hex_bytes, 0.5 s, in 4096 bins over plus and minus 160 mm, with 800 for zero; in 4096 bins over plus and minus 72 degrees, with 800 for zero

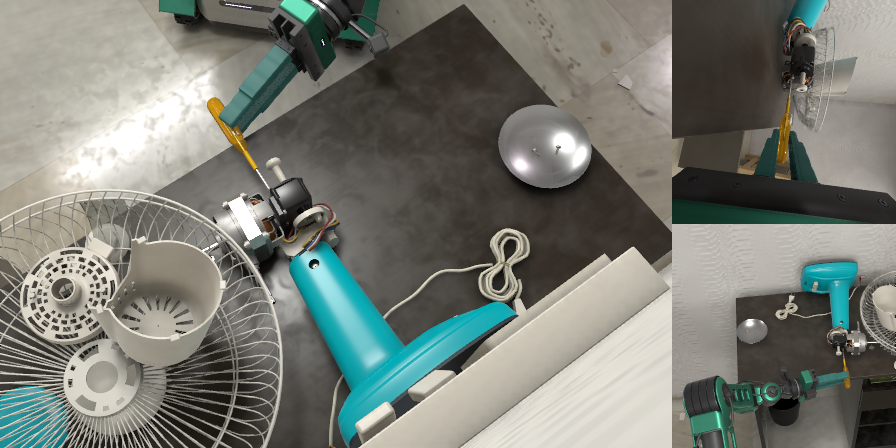R -136 871 466, -64 19 -75, -17 -98 -10, 17. Camera 901, 0 94 35, 100 0 0

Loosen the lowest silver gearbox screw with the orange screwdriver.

7DA83280DBF47FA96AEF6
